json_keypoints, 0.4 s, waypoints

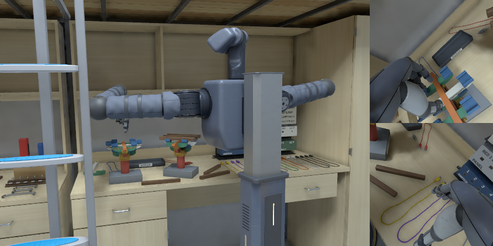R 385 -325 156, -18 21 -96, 96 26 -12, 96, tips 15 -12 123, 21 106 124, 4 106 125, -13 107 122, -28 104 102. L 565 329 274, 0 0 -100, -93 35 0, 25, tips 15 -19 125, 15 -75 126, 6 -44 74, -10 -40 66, -21 -39 59. Base. Camera -968 741 478, 89 -44 -11, -44 -90 -2
{"right": {"points": [406.4, -349.3, 270.9, 329.2, -339.8, 162.7, 440.2, -309.3, 148.4], "thumb": [14.9, -12.1, 123.1], "index": [21.1, 105.6, 124.2], "middle": [3.9, 106.3, 125.3], "ring": [-12.6, 106.7, 121.6], "little": [-28.2, 104.4, 102.2]}, "left": {"points": [564.6, 328.9, 394.1, 543.8, 337.0, 274.0, 586.2, 320.9, 274.2], "thumb": [14.9, -19.0, 124.6], "index": [14.7, -75.1, 125.9], "middle": [6.3, -43.8, 74.3], "ring": [-9.7, -40.0, 65.8], "little": [-21.1, -39.3, 59.5]}, "base": [0.0, 0.0, 0.000]}

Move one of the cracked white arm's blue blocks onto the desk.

{"right": {"points": [405.8, -349.1, 271.3, 328.7, -339.7, 163.0, 439.7, -309.2, 148.7], "thumb": [14.9, -12.0, 123.1]}, "left": {"points": [565.1, 329.3, 393.7, 544.3, 337.5, 273.7, 586.9, 321.3, 273.8], "thumb": [15.0, -18.8, 124.6], "index": [14.6, -75.2, 125.9], "middle": [6.2, -43.8, 74.4], "ring": [-9.8, -39.3, 65.7], "little": [-21.0, -39.4, 59.9]}, "base": [76.1, 5.5, 0.151]}
